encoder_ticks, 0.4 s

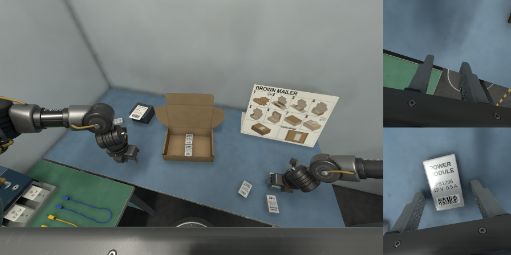R joints 66 64 -121 114 -32 -39 -44, 350 -414 20, 22 -5 -98, -18 -98 1, 70. L joints 79 43 -107 117 -71 -19 -26, 419 283 123, 3 0 -100, -14 -99 0, 40. Torso joints 863. Base. Head 0 52. Camera 125 0 752, 62 0 -79, 0 -100 0
2796,2771,667,3350,1679,1599,1544,70,2951,2542,833,3377,1241,1829,1748,40,863,0,0,2048,2049,2639

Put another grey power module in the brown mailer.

2790,2771,666,3345,1690,1601,1531,63,2951,2542,833,3377,1240,1829,1749,40,863,0,0,2048,2049,2639
